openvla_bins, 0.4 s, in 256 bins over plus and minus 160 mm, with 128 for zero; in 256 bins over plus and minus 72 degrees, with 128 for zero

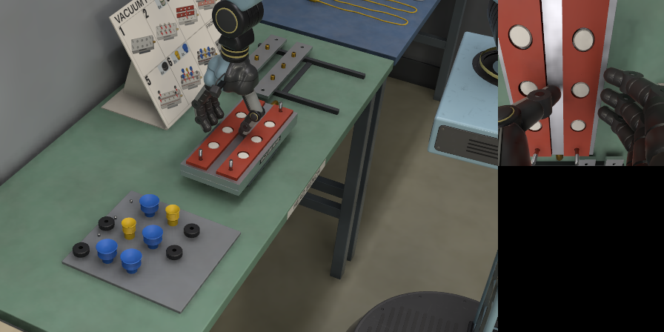R -47 -99 1832, -9 78 63, -90 -34 29, 54, tips 0 -40 176, 30 38 178, 0 37 178, -30 37 178. Base. Camera 1144, 5 -78 -62

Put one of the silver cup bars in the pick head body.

129 121 123 128 128 128 98 128 128 128 128 127 128 128 128 128 128 128 128 128 128 128
